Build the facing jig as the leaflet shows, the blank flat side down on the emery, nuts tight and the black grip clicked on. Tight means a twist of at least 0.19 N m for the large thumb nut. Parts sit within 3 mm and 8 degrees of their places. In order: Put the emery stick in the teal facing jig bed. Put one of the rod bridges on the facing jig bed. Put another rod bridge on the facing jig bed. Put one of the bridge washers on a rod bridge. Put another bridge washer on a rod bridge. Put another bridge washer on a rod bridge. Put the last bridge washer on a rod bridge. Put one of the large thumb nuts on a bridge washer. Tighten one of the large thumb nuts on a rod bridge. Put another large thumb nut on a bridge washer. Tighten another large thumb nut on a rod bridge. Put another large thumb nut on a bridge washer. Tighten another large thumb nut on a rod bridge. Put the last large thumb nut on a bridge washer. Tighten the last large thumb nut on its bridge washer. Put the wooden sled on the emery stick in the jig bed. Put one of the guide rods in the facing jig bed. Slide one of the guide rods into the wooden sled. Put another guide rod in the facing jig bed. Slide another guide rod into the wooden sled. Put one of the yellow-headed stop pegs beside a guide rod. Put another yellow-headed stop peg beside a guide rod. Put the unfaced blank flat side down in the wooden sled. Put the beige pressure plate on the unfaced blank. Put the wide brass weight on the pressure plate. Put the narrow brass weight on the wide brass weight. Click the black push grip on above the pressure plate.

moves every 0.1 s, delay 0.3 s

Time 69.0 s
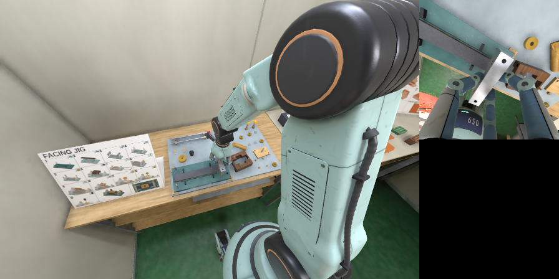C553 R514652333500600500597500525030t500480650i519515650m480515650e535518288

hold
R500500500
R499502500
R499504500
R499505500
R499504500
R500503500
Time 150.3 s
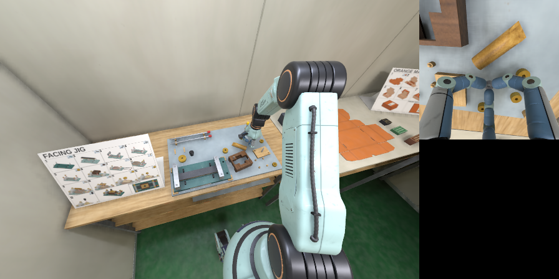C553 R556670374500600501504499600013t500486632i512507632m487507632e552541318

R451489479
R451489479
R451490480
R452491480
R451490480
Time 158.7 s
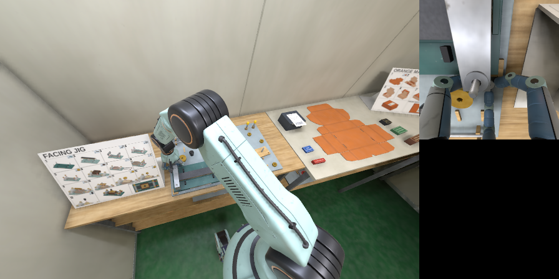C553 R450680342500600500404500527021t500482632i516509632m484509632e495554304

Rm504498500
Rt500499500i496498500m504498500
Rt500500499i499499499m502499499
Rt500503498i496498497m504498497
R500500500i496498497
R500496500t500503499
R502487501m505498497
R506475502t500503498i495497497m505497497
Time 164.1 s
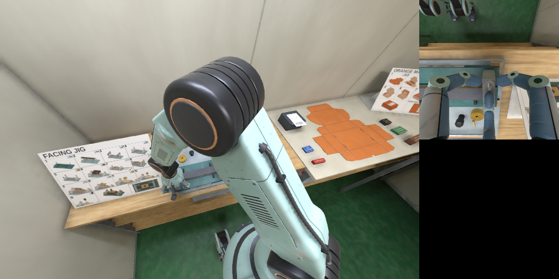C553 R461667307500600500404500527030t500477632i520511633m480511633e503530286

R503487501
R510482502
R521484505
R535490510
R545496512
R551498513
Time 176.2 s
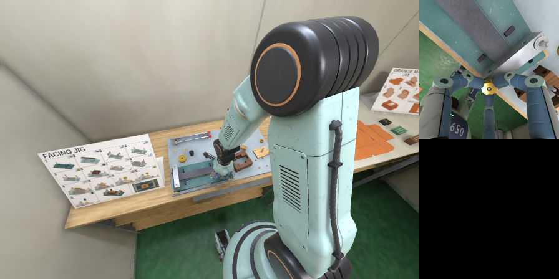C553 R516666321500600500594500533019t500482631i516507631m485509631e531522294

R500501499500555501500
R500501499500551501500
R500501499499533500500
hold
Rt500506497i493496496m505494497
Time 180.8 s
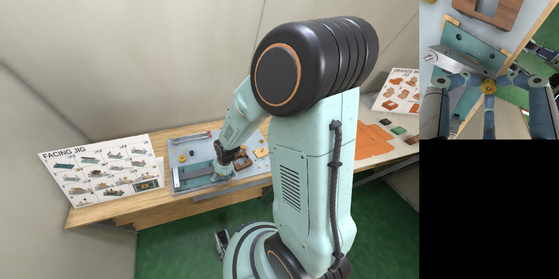C553 R516666321500600500524500403029t500477632i520511633m481512633e531522294

R500500500500507500500t500499500i499500500m505497500
R500500500500525500500i499499499m501499499
R500500500500543500500t500503498i495497497m504497497
R500501501500552500500t500507496i491495494m507495494
R500501501499554500500t500509495i489494493m510493492
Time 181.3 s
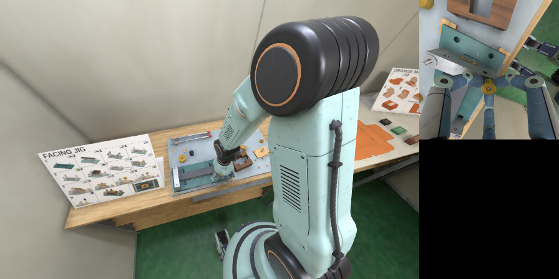C553 R516666321500600500505500400022t500480633i516509633m485509634e531522294

R500500501499553500500m510492493
R501500500500553500500i491494494m509492493
R501499500500554501500
R501499500500555501500i492493494
R501500500500554500500
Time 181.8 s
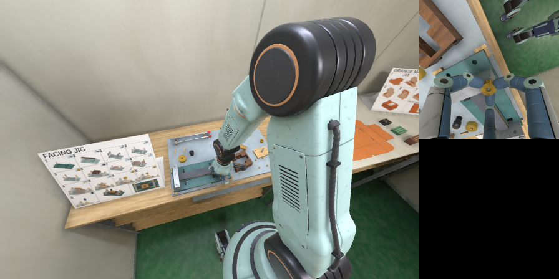C553 R516666321500600500419500441018t500482632i513509632m486510632e531522294

R501500500500553500500
R501499500500554500500
R501499500500554501500
R501500499500554501500
R502500499499553501500
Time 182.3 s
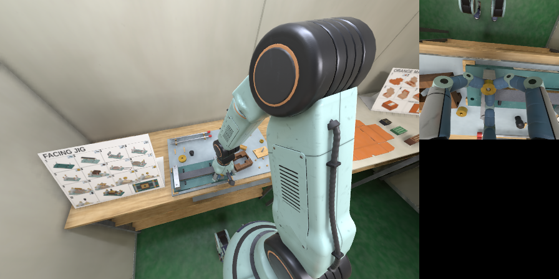C553 R515666321501600500412500547018t500482632i514509632m486510632e530522294

R501500499499554500500
R501499499500554500500
R501499499500554500500m508491493
R501500498500554501500
R501500498500554501500
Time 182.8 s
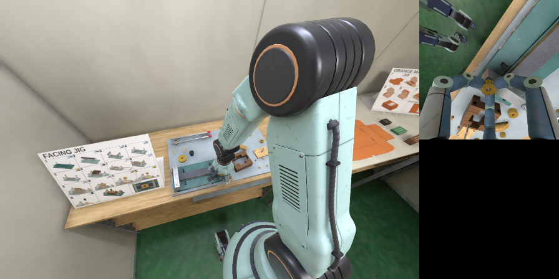C553 R516666321500600500483500599018t500482632i514509632m486510632e530522294

R501499498500554500500
R500500498500554500500
R500500498500553500500
R500499499500553500500
R500500499500553500500
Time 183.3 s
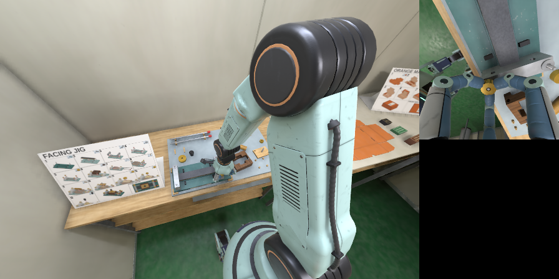C553 R516667321500600500581500558018t500482632i514509632m486509632e530522294

R500500499500553500500
R499499499500553500500
R499499499500554500500
R499500500500550501500
R499500500500532500500m508490493
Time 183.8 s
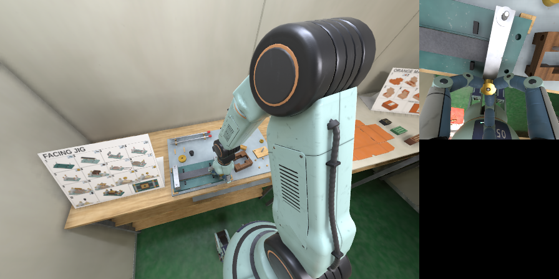C553 R516667321500600500596500472018t500482632i514508632m486509632e530522294

R499499500500511500500
hold
hold
R499500500500498500500t500505497i494495496m506493495
R499500500500495500500t500502499i498498499m502498499
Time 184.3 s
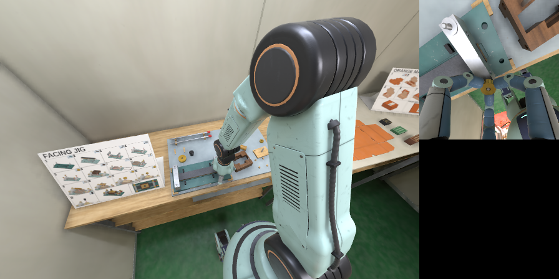C553 R516667321500600500572500430018t500482632i514508632m486508632e531522294

R499499500500490500500t500499500i501500500m499501500
R499499500500484499500t500497500i503501500m497502500
R499500500500469499500t500496500i503501500
R500500500500454500500m498501500
R500500501500448500500t500499500i501500499
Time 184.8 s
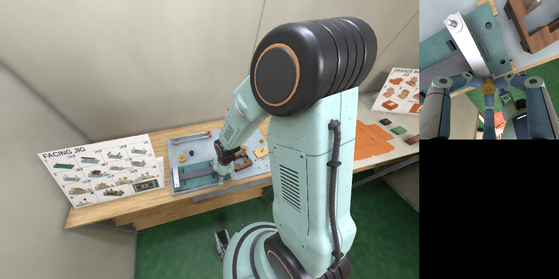C553 R516666321500600500581500441022t500480632i515510632m484510632e530522294

R500500500500447500500
R500500500500447500500i502501500m498501500
R500500500500448500500
R500500500500448500500
R500500500500447500500
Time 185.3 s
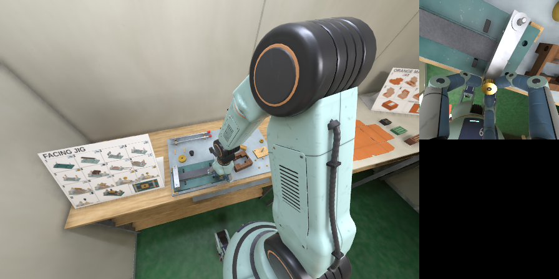C553 R516666321500600500592500539027t500477632i518511632m482511632e531522294

R500500500500447500500
R500500500500448500500
R500500500500447500500
R500500500500448500500
R500500500500447499500
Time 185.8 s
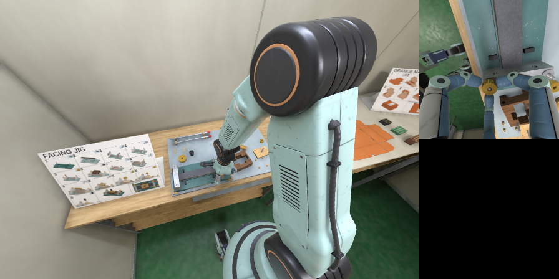C553 R516666321500600500527500596029t500477632i519511632m481511632e531522294

R500500500500447499500
R500500500500447500500
R500500500500447500500
R500500500500448500500
R500500500500448500500
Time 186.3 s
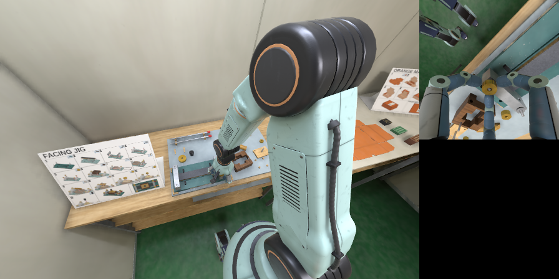C553 R516666321500600500426500568029t500477632i519511632m481511632e531522294

R500500500500447500500
R500500500500448500500
R500500500501447500500
R500500500501447500500
R500500500500447499500
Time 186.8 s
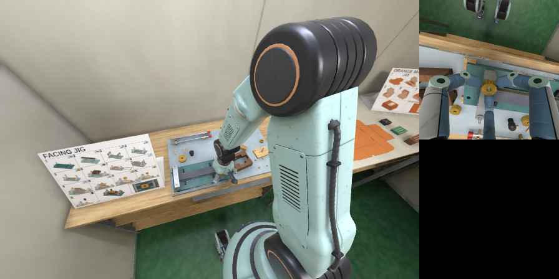C553 R516666321500600500403500476029t500477632i519511632m481511632e531522294

R500500500500448499500
R500500500500447500500
R500500500500448500500
R500500500500448500500
R500500500500451500500
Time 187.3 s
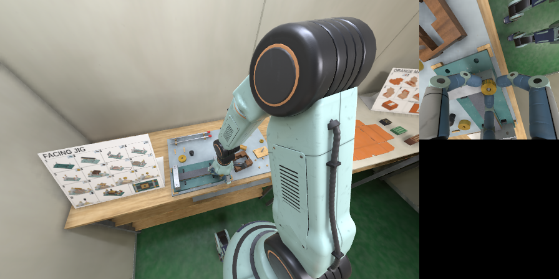C553 R516666321500600500458500409029t500477632i519511632m481511632e531522294

R500500500501469500500
hold
R500500500500499500500
hold
hold
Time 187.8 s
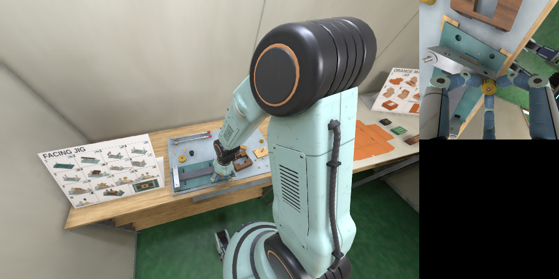C553 R516666321500600500524500403029t500477632i519511632m481511632e531522294

R500500500500501500500t500505500i496498500m504497500
R500500500500502500500
R500500500500503500500
R500500500500507500500t500499500m504498500
R500500500500525500500t500500499i498499499m502499499
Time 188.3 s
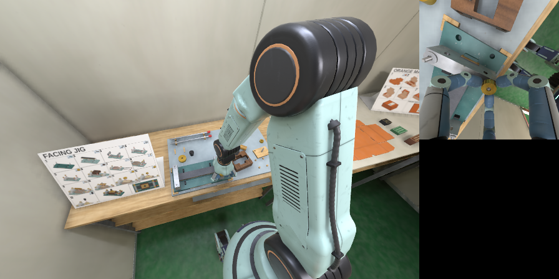C553 R516666321500600500522500402022t500481632i516510632m484509632e531522294

R500500500500544500500t500503498i494496496m506497496
R500500501500552500500t500507496i491495494m508494493
R500500501500553500500t500508496i491494494m509493493
R500500501500553501500
R501500500500553501500t500506497m508492494
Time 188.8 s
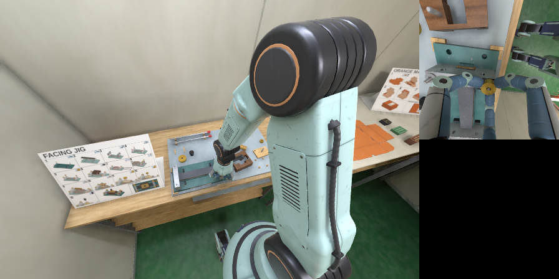C553 R516667321500600500457500410019t500482631i514509631m486510632e530522294

R501499500500554500500
R501499500499554500500
R501500500499553501500
R501500500500554501500
R501499500500554500500
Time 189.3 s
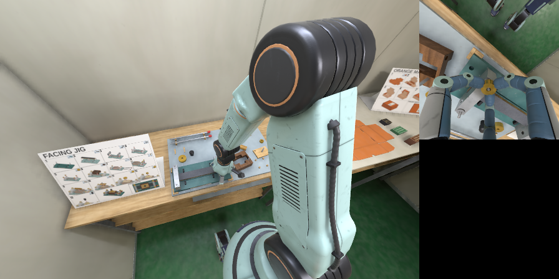C553 R516667321500600500401500488019t500482632i514509631m486510632e531522294

R501500500500554500500
R501500500500554501500
R501499499500554501500
R501500499499554500500m507491494
R501500499499554500500
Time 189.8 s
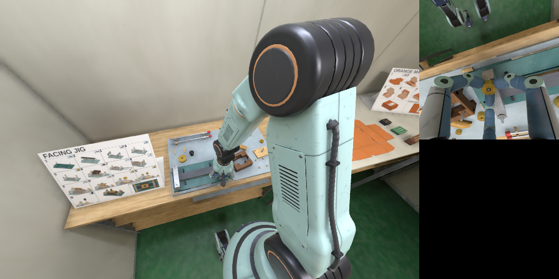C553 R516667321500600500430500571018t500482632i514509631m486509632e530523294

R501499499500553501500
R501500499500554501500
R501500499500554500500
R500500499500554500500
R500500499500553500500
